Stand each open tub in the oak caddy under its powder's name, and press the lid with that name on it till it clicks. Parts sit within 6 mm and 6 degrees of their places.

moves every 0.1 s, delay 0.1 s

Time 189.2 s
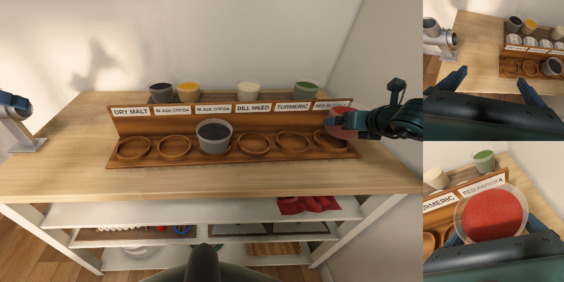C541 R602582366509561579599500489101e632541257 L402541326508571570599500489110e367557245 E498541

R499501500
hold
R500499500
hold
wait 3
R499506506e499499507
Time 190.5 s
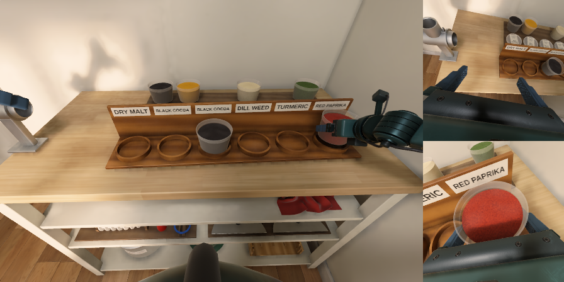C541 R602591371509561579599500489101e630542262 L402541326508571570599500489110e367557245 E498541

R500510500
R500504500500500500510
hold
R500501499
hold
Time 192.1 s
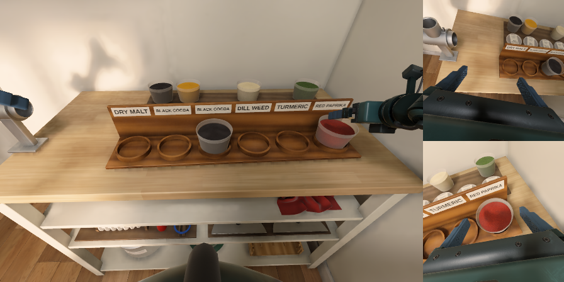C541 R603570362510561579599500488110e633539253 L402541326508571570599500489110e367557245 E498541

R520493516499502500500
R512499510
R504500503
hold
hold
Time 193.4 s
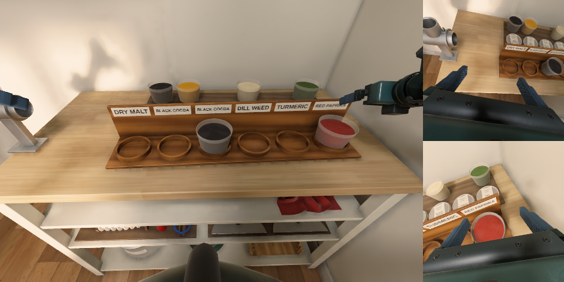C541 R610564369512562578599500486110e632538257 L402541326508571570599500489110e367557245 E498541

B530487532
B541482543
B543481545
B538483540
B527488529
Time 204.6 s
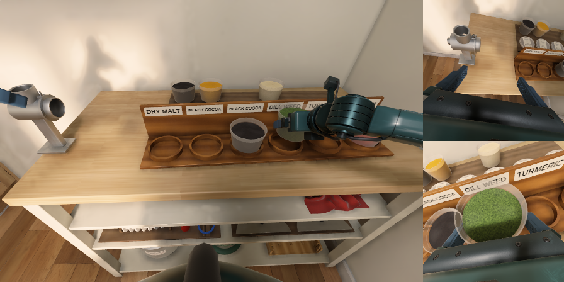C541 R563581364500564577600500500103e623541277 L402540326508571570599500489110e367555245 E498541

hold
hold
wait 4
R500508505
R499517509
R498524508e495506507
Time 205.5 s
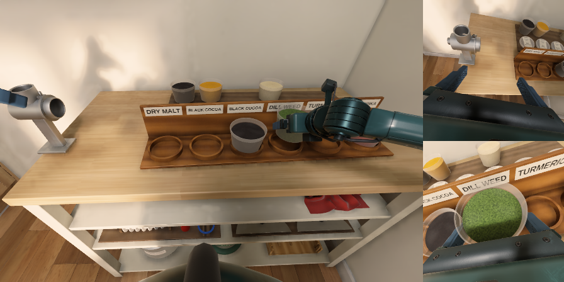C541 R563583365500564577600500500103e623541278 L402540326508571570599500489110e367555245 E498541

R499526504e496507505
R499522501e497508503
R500518500e499507501
R500509500e499503501
R500504500500500500510
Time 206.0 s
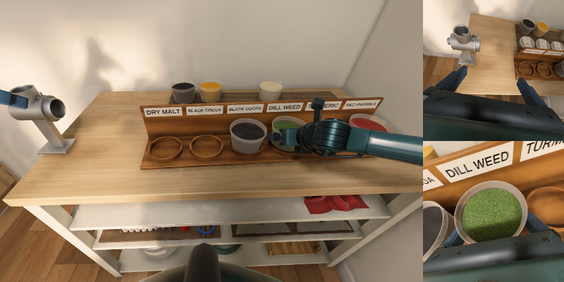C541 R563596367500564577600500500103e621545281 L402541326508571570599500489110e367556245 E498541

hold
hold
hold
hold
hold
hold
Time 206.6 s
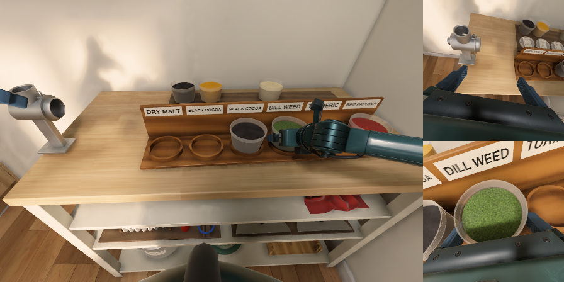C541 R563596367500564577600500500110e621546281 L402540326508571570599500489110e367556245 E498541

hold
R500495493
R500488486
R500479480
R501473477
R501465484
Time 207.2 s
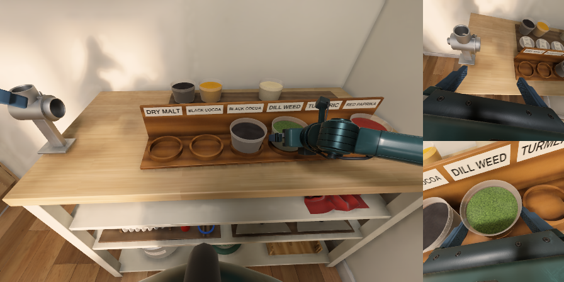C541 R562591362500564577600500500110e623544277 L402540326508571570599500489110e367556245 E498541

R500459494
R499457500e500484499
R500460501e501484499
R500468501e500488500
R500478501
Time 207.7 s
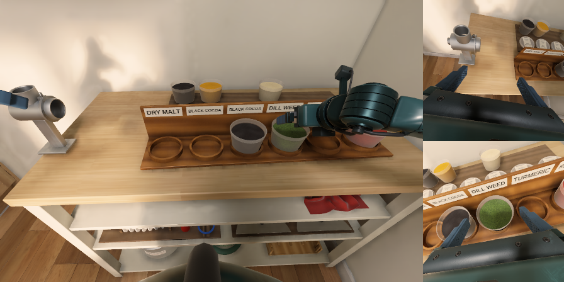C541 R563570357500564577600500500110e625537274 L402541326508571570599500489110e367556245 E498541

R500489501
hold
R500500500
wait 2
R500500500
B502502504
B509508517
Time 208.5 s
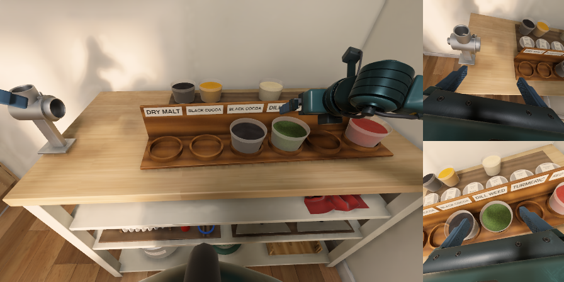C541 R563564358500564577600500500110e625535274 L402540326508571570599500489110e367556245 E498541

B518516534
B527524549
B532529559
B534532565
B533532565
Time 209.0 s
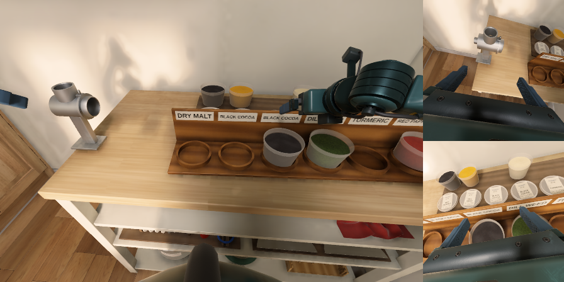C541 R562564358500564577600500501110e625535274 L402540326508571570599500489110e367556245 E498541

B530528558
B524522546
B516515531
B507507514
hold
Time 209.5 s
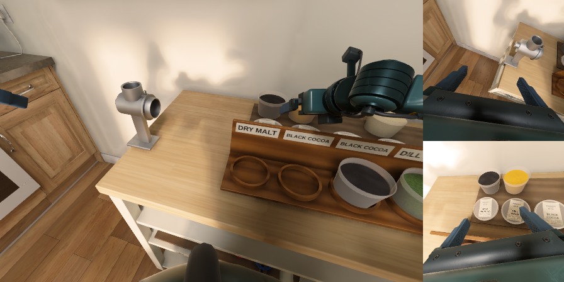C541 R563564358500564576600500500110e625535274 L402541326508571570599500488110e368556245 E498541

hold
hold
hold
hold
hold
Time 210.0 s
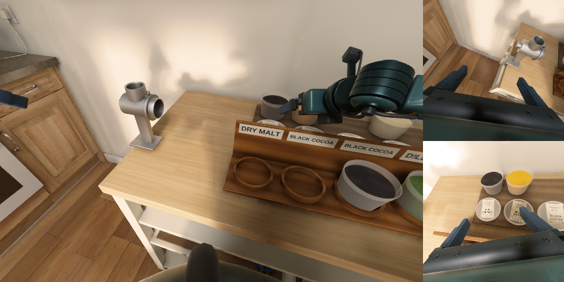C541 R563564358500564577600500500110e625535274 L402541326508571570599500489110e367556245 E498541

R498503509500503500500
R495507520501506500500
R492512531502510499500
R491515539502513499500
R490516544502514500500
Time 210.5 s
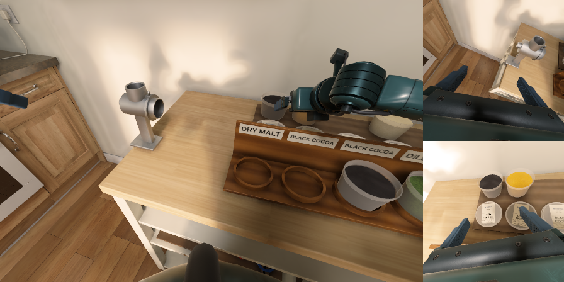C541 R561567366507563577600500491110e620536283 L402540326508571570599500489110e367556245 E498541

R490516545502514500500e462504538
R491517544502514499500e461504534
R493517542503512499500e462507529
R498518535502508500500
R503515526501504500500
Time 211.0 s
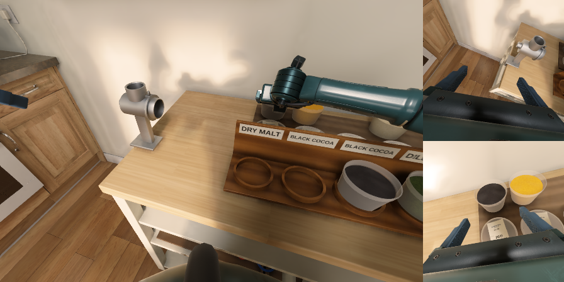C541 R556576390527561575594500466110e600539302 L402540326508571570599500489110e367556245 E498541

R504510514
R501504506
hold
R501500500
hold
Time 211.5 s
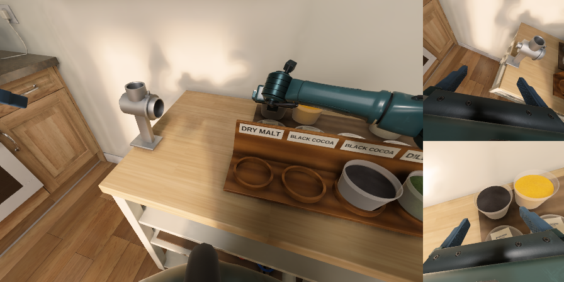C541 R557580397530560574593500463110e594541305 L402540326508571570599500489110e367556245 E498541

hold
hold
R503506506
R506512512
R509519519
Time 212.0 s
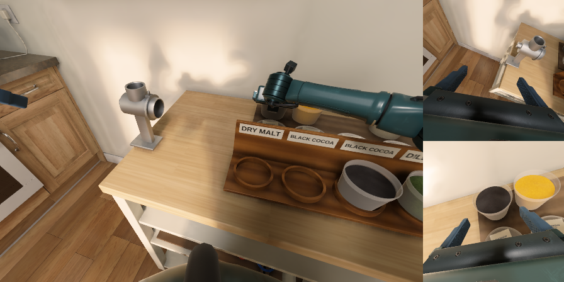C541 R558582399530560574593500463110e594542305 L402540326508571570599500489110e367556245 E498541

R510522524
R510522524
R509519523
R508516520
R506513517
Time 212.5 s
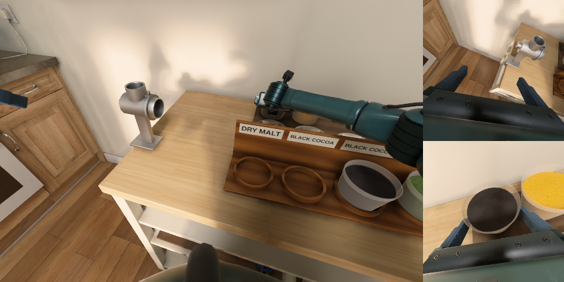C541 R564593411530560574593500463110e588548308 L402540326508571570599500489110e367556245 E498541

R503508510
R501503504
hold
hold
R500500500500500500480
hold
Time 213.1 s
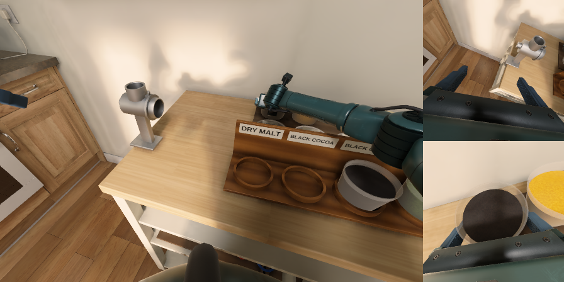C541 R565596415529560574593500463110e584550309 L402540326508571570599500489110e367556245 E498541

hold
hold
hold
hold
R500492500
R500482500
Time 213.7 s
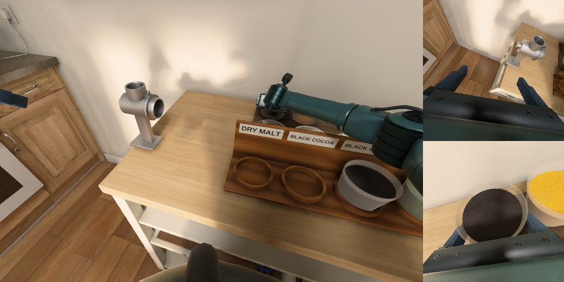C541 R565596415529560574593500463100e584550309 L402540326508571570599500489110e367556245 E498541

R500468501
R500460500
R500458500
R500460500
R500468500e500482500
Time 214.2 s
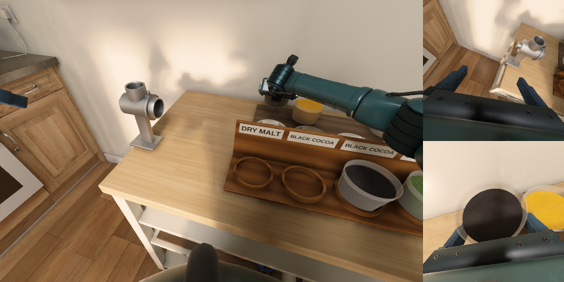C541 R565580415529560574593500463100e586543309 L402540326508571570599500489110e367556245 E498541

R500477500
R500488500
R500496500
hold
hold
B499498497
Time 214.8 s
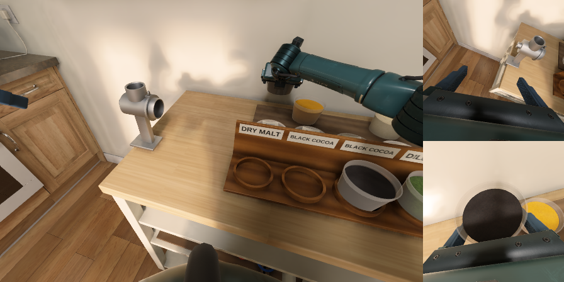C541 R565570415529560574593500463100e586537309 L402541326508571570599500489110e367556245 E498541

B497491489
B495483478
B493476469
B492472463
B492472463
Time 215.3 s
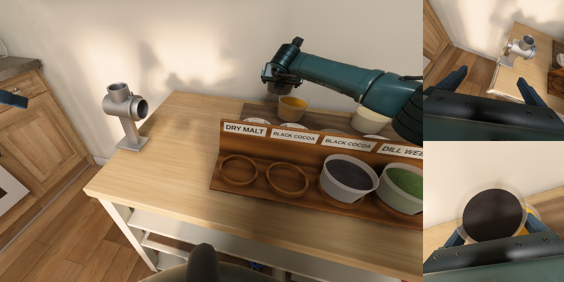C541 R565570415530560574593500463100e586537309 L402541326508571570599500488110e367556245 E498541

B493476467
B495482476
B497490486
hold
hold
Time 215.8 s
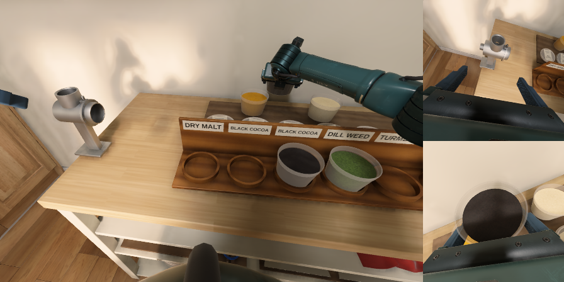C541 R565570415529560574593500463100e585537309 L402540326508571570599500489110e367556245 E498541

hold
hold
hold
hold
hold
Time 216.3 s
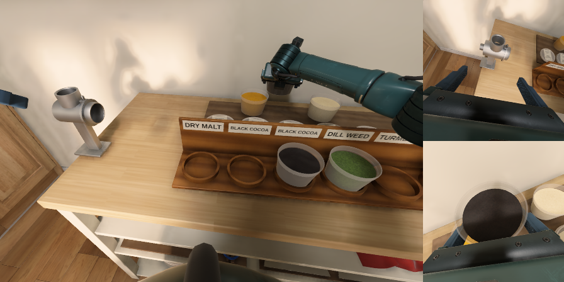C541 R565570415529560574593500463100e586537309 L402541326508571570599500489110e367556245 E498541

R495497489500499500500
R489493477500497500500
R484489466500495500500
R480488458500494500500
R478487453500493500500
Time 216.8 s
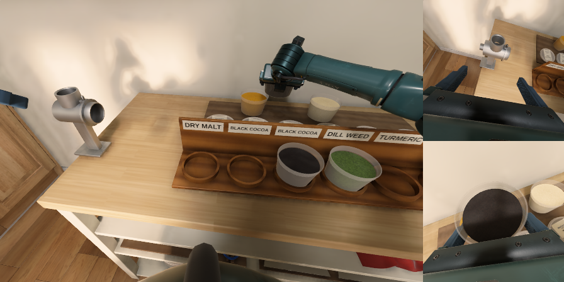C541 R560567404525560576595500468100e593536306 L402541326508571570599500489110e367556245 E498541

R477486452500493500500
R477487452500493500500
R476488451500493500500e514490489
R476489451499493500500
R476492450499493500500
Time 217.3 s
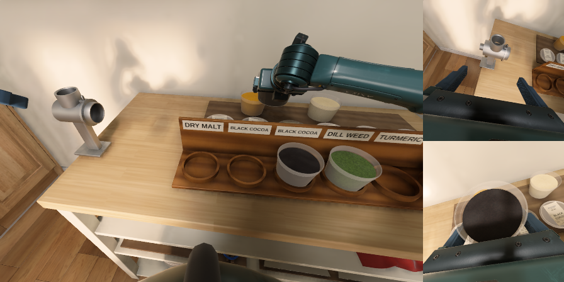C541 R547560378515560579598500481100e603533299 L402541326508571570599500489110e367556245 E498541

R476496450500492500500
R476498449500492500500
R476499450500493500500e500495500
R476500450500493500500e496494503
R476505451499493500500e493496506
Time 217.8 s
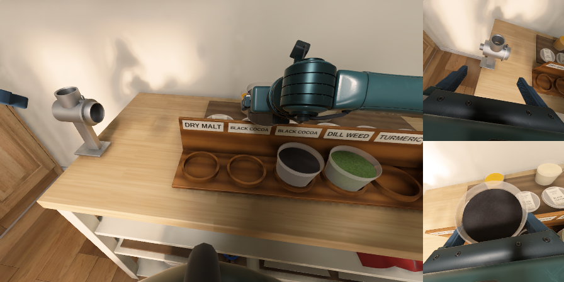C541 R534559351504560580600500495100e606530297 L402540326508571570599500489110e367556245 E498541

R478514454499493500500
R485531470500495500500
R492544485
R497544497
R499535502e500519500
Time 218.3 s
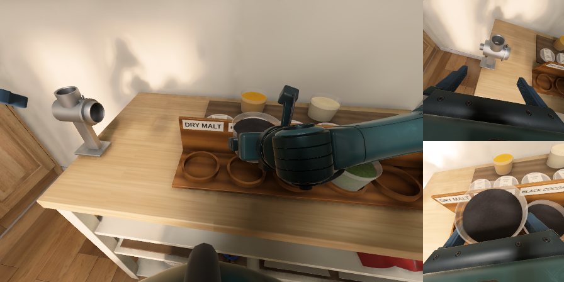C541 R525574334497560580600500504100e601535301 L402540326508571570599500489110e367556245 E498541

R500519502e501508500
R500507500
R500501500
hold
hold
hold
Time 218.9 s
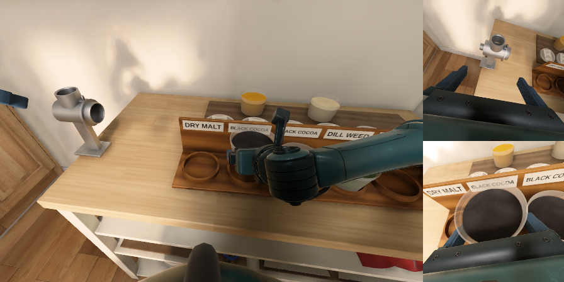C541 R525582335497560580600500504100e601541301 L402541326508571570599500489110e367556245 E498541

R499508503
R499517507
R499524506
R499526504
R499524501
